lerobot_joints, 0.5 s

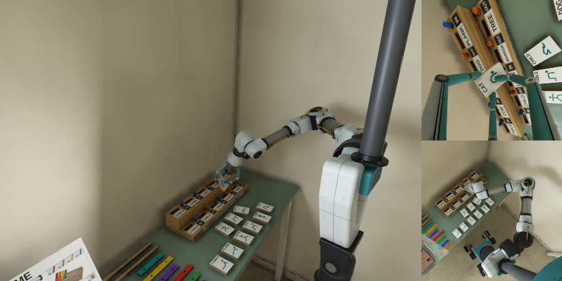R joints 95 48 -113 115 57 -61 -56, 653 -186 154, 44 3 -90, -62 73 -28, 44, tips 0 -34 198, 12 8 195, -30 21 199. Torso joints 391. Base. Camera -147 762 847, 64 -68 -35, -73 -68 0
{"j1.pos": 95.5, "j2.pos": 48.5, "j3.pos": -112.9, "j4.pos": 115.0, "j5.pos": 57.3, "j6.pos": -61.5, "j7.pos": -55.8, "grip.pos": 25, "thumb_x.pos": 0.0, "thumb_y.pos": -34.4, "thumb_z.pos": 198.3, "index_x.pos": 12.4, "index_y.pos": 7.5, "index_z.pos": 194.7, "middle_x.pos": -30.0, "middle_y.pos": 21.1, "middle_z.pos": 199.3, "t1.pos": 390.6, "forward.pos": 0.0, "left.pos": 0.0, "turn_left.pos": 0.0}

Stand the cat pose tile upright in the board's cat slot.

{"j1.pos": 83.5, "j2.pos": 44.9, "j3.pos": -111.0, "j4.pos": 113.1, "j5.pos": 15.8, "j6.pos": -58.1, "j7.pos": -33.2, "grip.pos": 17, "thumb_x.pos": 0.0, "thumb_y.pos": -21.2, "thumb_z.pos": 195.5, "index_x.pos": 12.6, "index_y.pos": 7.7, "index_z.pos": 194.8, "middle_x.pos": -18.0, "middle_y.pos": 1.1, "middle_z.pos": 194.3, "t1.pos": 390.9, "forward.pos": 0.0, "left.pos": 0.1, "turn_left.pos": 0.0}
